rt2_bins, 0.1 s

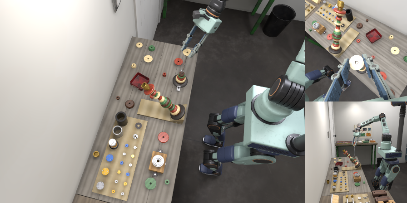R 417 -200 282, 32 42 -85, 79 -61 -1, 39. Base. Camera 443 466 1077, 9 -42 -91, -97 -23 1

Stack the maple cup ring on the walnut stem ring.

0 128 128 123 128 128 128 202 128 128 128
